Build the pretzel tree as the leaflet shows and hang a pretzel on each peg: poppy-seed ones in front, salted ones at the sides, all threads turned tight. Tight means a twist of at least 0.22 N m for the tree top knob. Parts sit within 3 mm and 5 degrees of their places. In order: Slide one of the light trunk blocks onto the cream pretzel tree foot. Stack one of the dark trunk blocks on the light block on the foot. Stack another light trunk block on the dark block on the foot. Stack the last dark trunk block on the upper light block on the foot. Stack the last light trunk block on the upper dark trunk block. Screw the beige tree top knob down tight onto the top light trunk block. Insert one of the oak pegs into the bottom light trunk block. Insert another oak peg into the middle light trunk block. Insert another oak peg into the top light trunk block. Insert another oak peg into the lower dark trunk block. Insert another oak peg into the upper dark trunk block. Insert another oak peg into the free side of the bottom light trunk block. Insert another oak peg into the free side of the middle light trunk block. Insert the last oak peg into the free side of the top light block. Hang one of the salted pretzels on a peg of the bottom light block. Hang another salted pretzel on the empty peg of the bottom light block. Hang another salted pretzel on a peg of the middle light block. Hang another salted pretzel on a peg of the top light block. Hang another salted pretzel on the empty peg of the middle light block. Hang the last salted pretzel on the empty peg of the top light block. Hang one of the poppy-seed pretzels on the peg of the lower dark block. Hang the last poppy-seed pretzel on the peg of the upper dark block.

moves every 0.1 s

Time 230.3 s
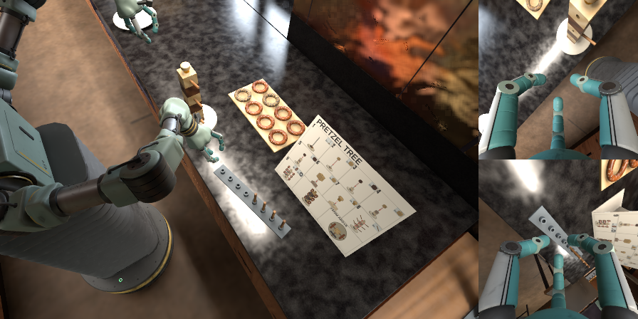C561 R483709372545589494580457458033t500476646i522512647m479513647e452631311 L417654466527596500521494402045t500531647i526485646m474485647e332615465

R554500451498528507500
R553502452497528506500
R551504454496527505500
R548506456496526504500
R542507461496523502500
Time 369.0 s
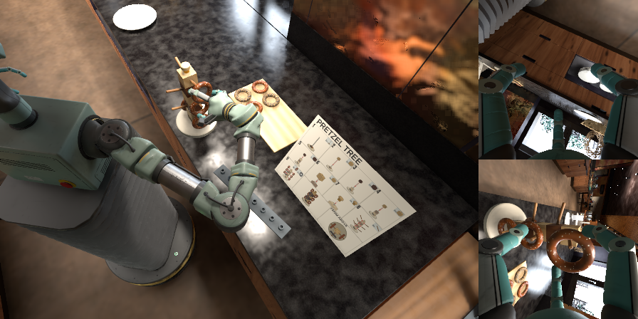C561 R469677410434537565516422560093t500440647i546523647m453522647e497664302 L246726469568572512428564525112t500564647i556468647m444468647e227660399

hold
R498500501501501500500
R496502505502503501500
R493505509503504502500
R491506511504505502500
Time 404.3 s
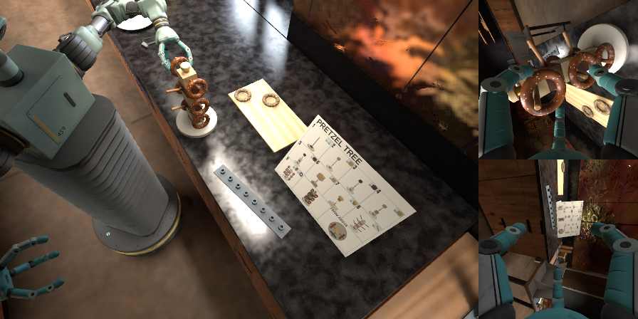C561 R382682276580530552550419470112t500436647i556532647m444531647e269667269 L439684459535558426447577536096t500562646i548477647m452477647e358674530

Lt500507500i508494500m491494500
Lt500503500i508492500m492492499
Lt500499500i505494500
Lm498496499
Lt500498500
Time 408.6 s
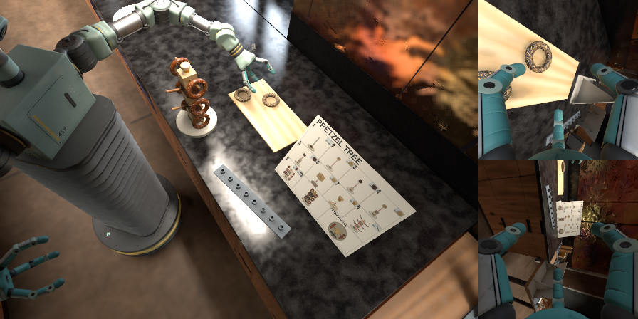C561 R382682276580530552550419470112t500436647i556532647m444531647e269668270 L526715472567567467572432508112t500564646i556468646m445468647e421657508

L528523498516517482500
L524520498514514485500
L519515499511511488500
L514511499508508491500
L507506500505505494500
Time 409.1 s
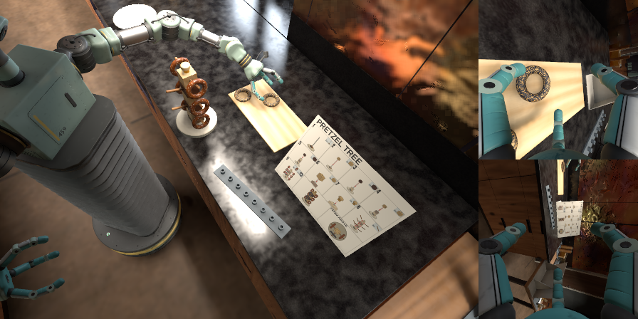C561 R382682276580531552550419470112t500436647i556532647m444531647e268668270 L538724472573559465554419478112t500564646i556468646m445468647e428669500

L502502500
hold
hold
hold
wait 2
L502504499t500497501i496502501m503502501
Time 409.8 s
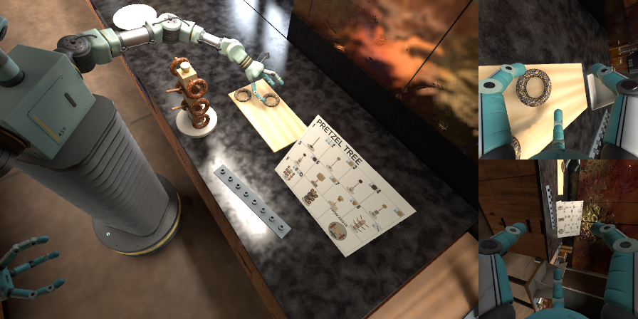C561 R382682276580530552550419470112t500436647i556532647m444531647e268668270 L539725472574558465552418475112t500564646i556468646m445468647e428670499

L504509498t500489501i485508501m514508501
L507516496t500497500i495502500m503502500
L507518496t500489500i486508500m514508500
L506519496t500503499i506497499m495497499
L503517498
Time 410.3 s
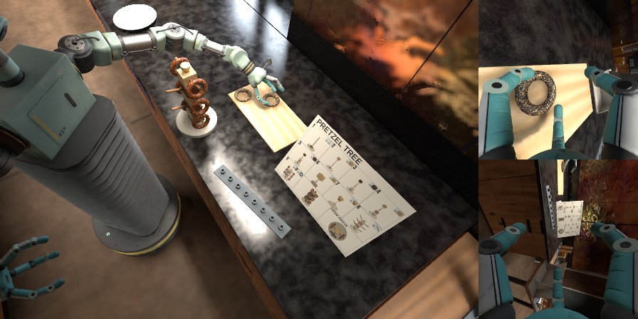C561 R382682276580530552550419470112t500436647i556532647m444531647e268668270 L542732470574558465552418475093t500557647i546473647m454473647e431676493

L501513499
L499509500t500502500
Li501499500
hold
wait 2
Li491505500m508505500
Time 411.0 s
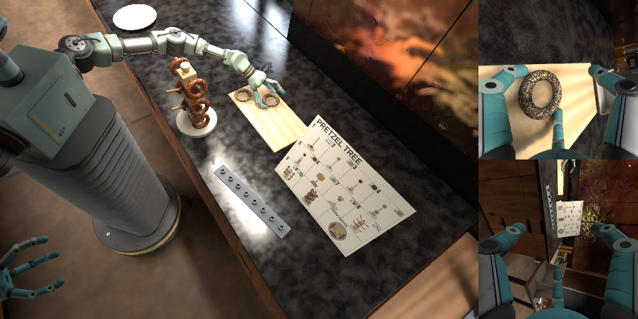C561 R382682276580530552550419470112t500436647i556532647m444531647e268668270 L542736470574558465552418475104t500560647i552470646m448470647e432680491

Li485509500m515508500
L499498500499500500500
Li482508499m519509499
Li481506499m520507498
Lm519505498
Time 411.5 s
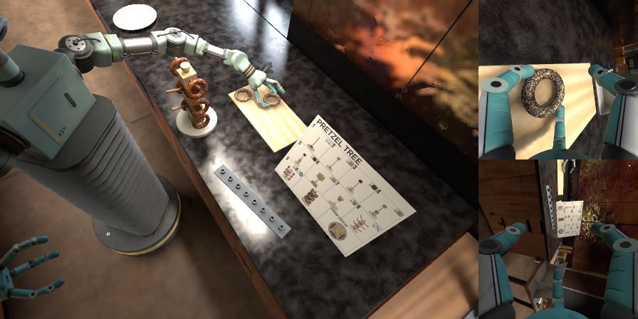C561 R382682276580530552550419470112t500436647i556532647m444531647e268668270 L543736470574557464552418476093t500561647i547478647m454478647e432680491

Li482503499m518503498
Lm518502498
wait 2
L499495500
L499491500
L499486501
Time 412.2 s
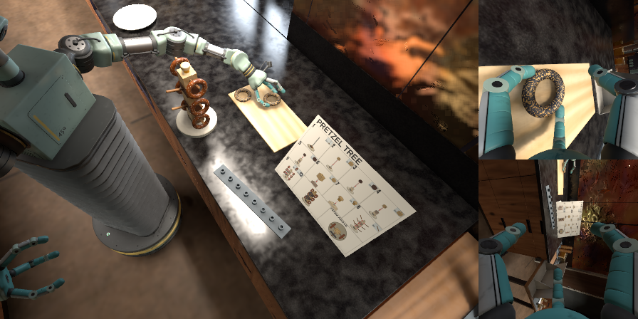C561 R382682276580530552550419470112t500436647i556532647m444531647e268668270 L543735470574557464552418476092t500560647i546478647m454478647e432679491

L498483501
L498481500
L498481500
L499483500
L499487501
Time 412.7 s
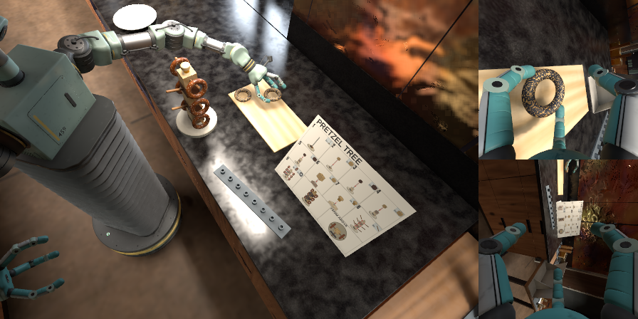C561 R382682276580530552550419470112t500436647i556532647m444531647e268668270 L542727470574557464552418476092t500560647i546478647m454478647e431674494

L499492500
hold
hold
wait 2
B497497508
B492493521
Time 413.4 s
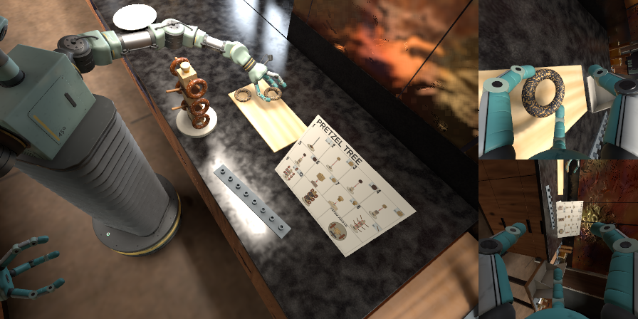C561 R382682276579531552551419470112t500436647i556532647m444531647e269668269 L542726471574558465552418476092t500560647i546478647m454478647e430673495

L497497500 B485488537
B480483550
B476478562
B473475570
B472474575
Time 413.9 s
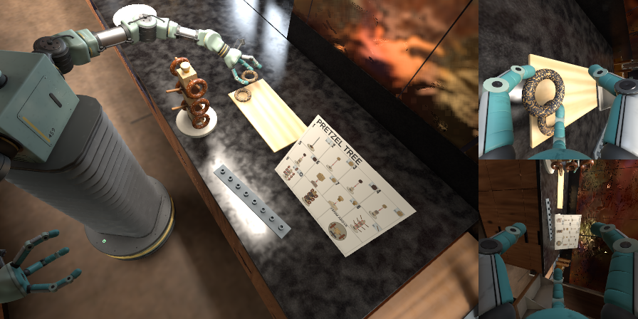C561 R390682280568530566555419480112t500436647i556532647m444531647e280668252 L510726502579557479556418486092t500560647i546478647m454478647e396673504

B472473576
B473474573
B475476567
B478480558
B482485545
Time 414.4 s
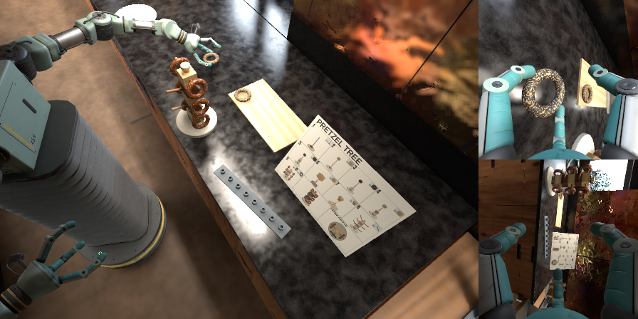C561 R400682287550530581558419495112t500436647i556532647m444531647e301668233 L462726531582557500557418500092t500560647i546478647m454477647e351673506

B488490530
B494495515
hold
hold
hold
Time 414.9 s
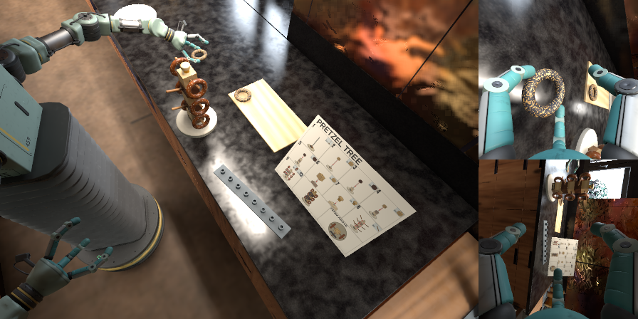C561 R403682289545531584559419498112t500436647i556532647m444531647e306667229 L450726536582558504557418504092t500560647i546478647m454477647e341673505

hold
hold
hold
hold
hold
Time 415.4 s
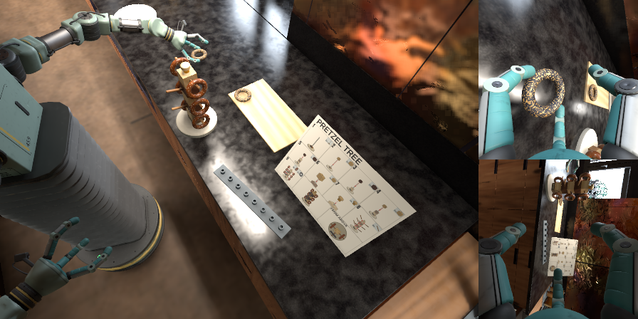C561 R402682289545530584558419498112t500436647i556532647m444531647e306668230 L450726537582557504557418504092t500560647i546478647m454477647e340673505

L495498492502502497500
L489496483504504494500
L481493471506506491500
L477491462508507488500
L472490451510509485500
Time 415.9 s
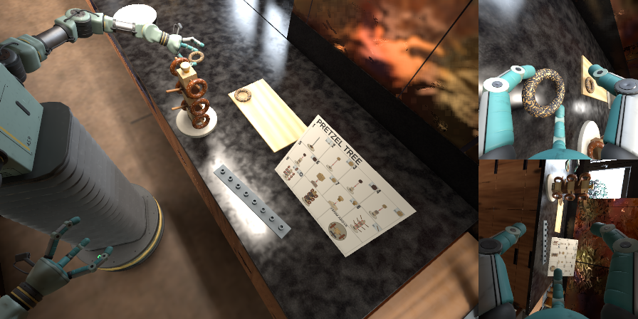C561 R402682289545530584559419498112t500436647i556532647m444531647e306668230 L445724528587549503549413494092t500560647i546478647m454477647e329672509

L469489443512510482500
L468489437513510480500
L469490435514509480500
L470491433514508479500
L472492433515508479500
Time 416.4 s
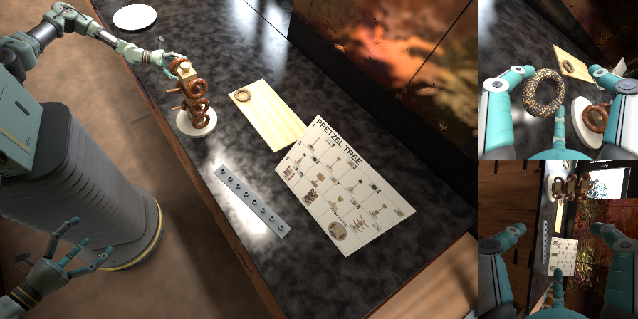C561 R402682289545530584559419498112t500436647i556532647m444531647e306668229 L432720500598522497520407470092t500560647i546478647m454477647e316669512

L474492432515507478500
L476494432515506478500
L477494432515504477500
L478494432515503477500e520534487
L478494432515502477500e524538483
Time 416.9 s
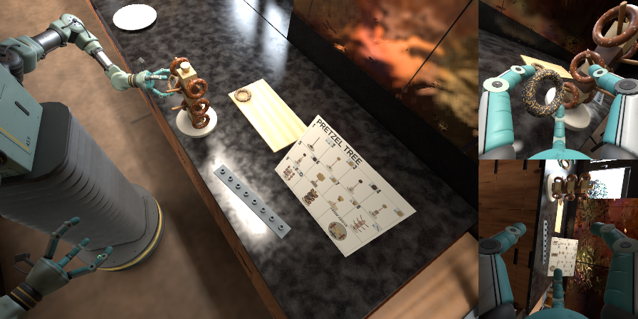C561 R402682289545530584559419498112t500436647i556532647m444531647e306667229 L421717469599489491486416447092t500560647i546478647m454477647e319681509

L478495432515501477500e526540480
L481495433515500477500
L486494435514499478500
L495493439513498479500
L503492444511497480500
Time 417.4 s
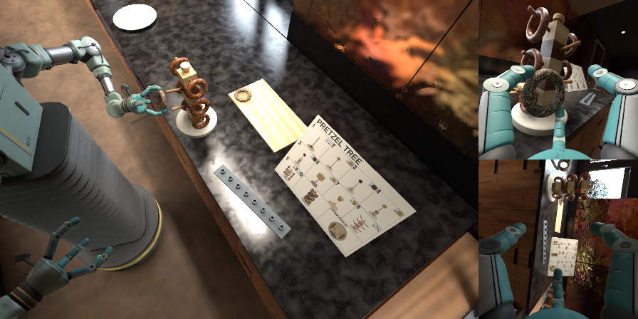C561 R402682289545530584559419498112t500436647i556532647m444531647e306668229 L414714438590459485461440430092t500560647i546478647m454477647e331700498

L510492453509497483500e534527466
L514493462507498486500
L517493472506499490500
L516495480504499493500
L510495490
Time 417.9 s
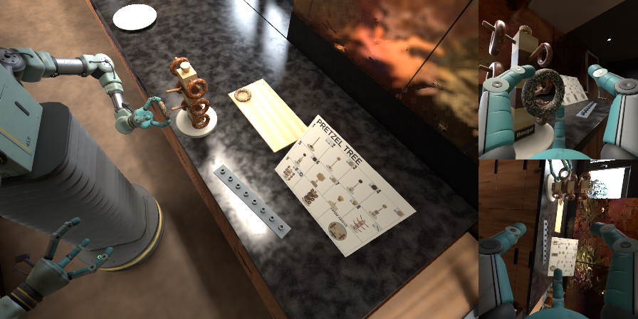C561 R402682289545530584559419498112t500436647i556532647m444531647e306667229 L421710421580443482453458422092t500560647i546478647m454477647e344709485

hold
R498498501
L499499501500500500500
hold
hold
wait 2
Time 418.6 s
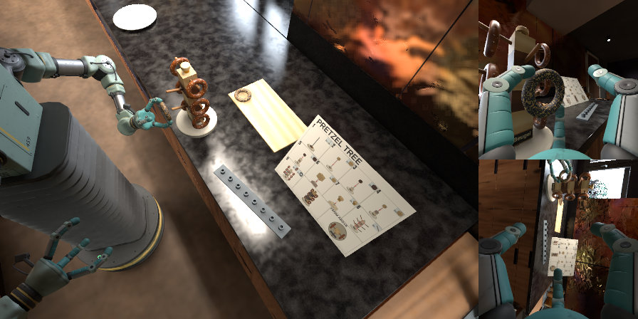C561 R402682289545530584559419498112t500436647i556532647m444531647e306667229 L422710420580442482453459422092t500560647i546478647m454477647e346709484

hold
hold
L498499502
hold
L498499502
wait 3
L502499502499500501500
L505500504498499503500
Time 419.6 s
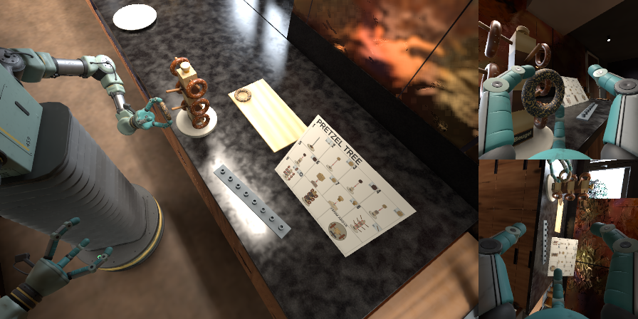C561 R402682289545530584559419498112t500436647i556532647m444531647e306667229 L422710420580443482453459422092t500560647i546478647m454477647e345709484

L509501507497499505500
L512503508497499506500
L514504510497499505500
L514504510497499503500
L514505510
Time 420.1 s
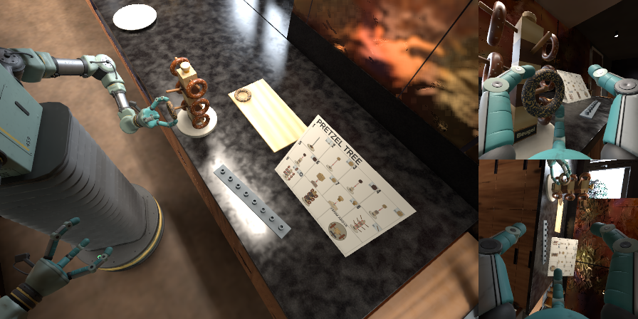C561 R402682289545530584559419498112t500436647i556532647m444531647e306667229 L428712424584448486458452423092t500560647i546478647m454477647e346709484

L512505509499500501500
L510505508
L507505506
L504505504
L501505502
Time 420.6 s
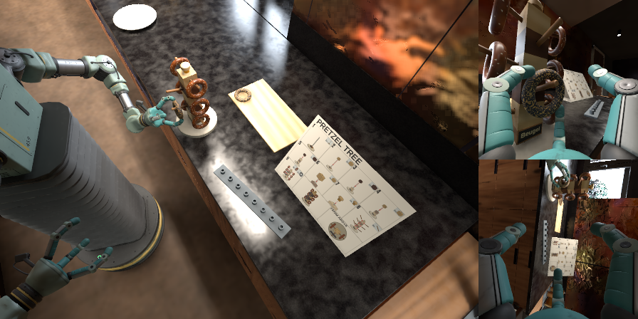C561 R402682289545530584559419498112t500436647i556532647m444531647e306667229 L433715427585449486458451424092t500560647i546478647m454477647e347709483

L499504501
L498502501
hold
L499499501
hold
hold
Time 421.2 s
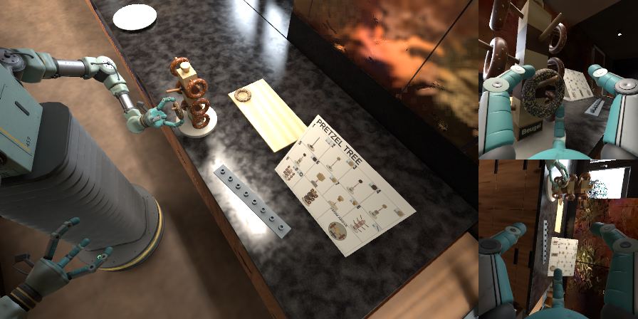C561 R402682289545530584559419498112t500436647i556532647m444531647e306667229 L433717427585449487458451424092t500560647i546478647m454477647e347710483

Li491501500m509501500
Li499500500m500500501
Lt500502500i501499500m499499500
Lt500503500i502499500m498499500
Lt500505500i503498500m498498500
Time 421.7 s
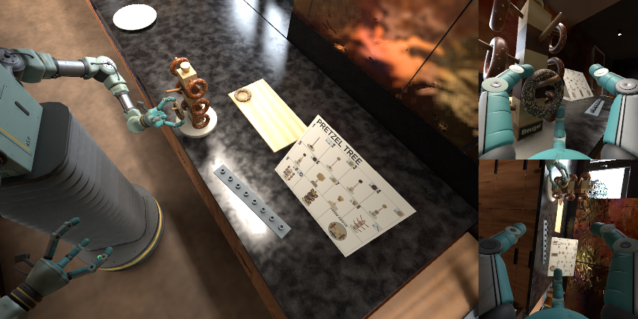C561 R402682289545530584559419498112t500436647i556532647m444531647e306667229 L433717427585449487458451424098t500563647i548477647m451476647e347710483

Lt500507500i509493500m492494500
Lt500503500i508492500m492492499
Lt500499500i505494499m495494499
Lt500497500i501497499
hold
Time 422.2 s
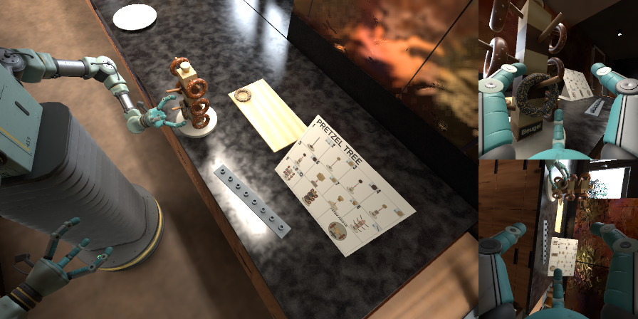C561 R402682289545530584559419498112t500436647i556532647m444531647e306667229 L433716427585449487458451424112t500565647i556469647m444469647e347710483

Li500499500
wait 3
L494500500e501499501
L490502499
L484504498
L480505498
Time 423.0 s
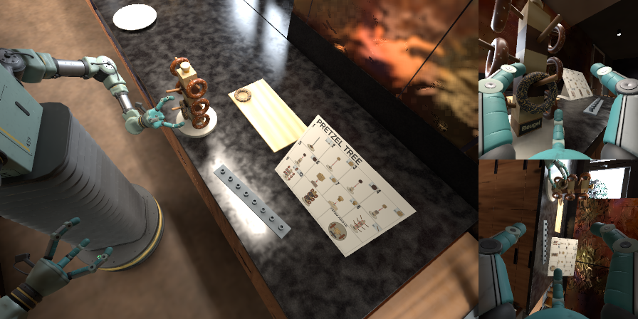C561 R402682289545530584559419498112t500436647i556532647m444531647e306668229 L431717426585449487458451424112t500564647i556468647m444468647e346710483

L475505499
L470505501
L465501506
L461496512
L457490520e473488524
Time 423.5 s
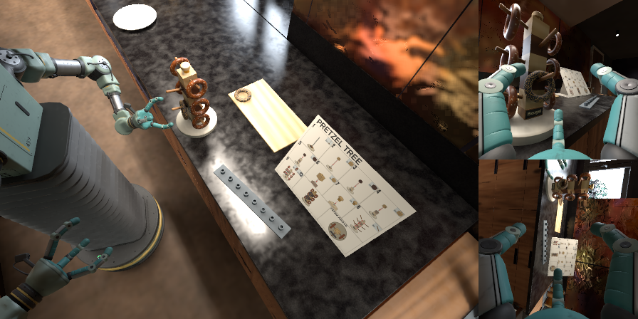C561 R402682289545530584559419498112t500436647i556532647m444531647e306668229 L417719428585449487458451424112t500564647i556468647m444468647e338711487

L454485526
L452480532
L452478535
L456479533
L463481528
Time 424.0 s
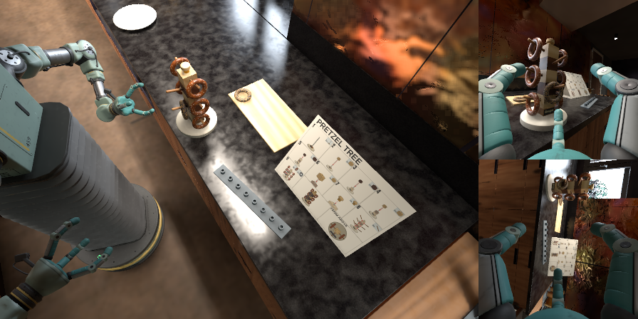C561 R402682289545530584559419498112t500436647i556532647m444531647e306668229 L396711441585449487459451424112t500564647i556468647m444468647e320701501

L471485522
L478488517
L487493510
hold
hold
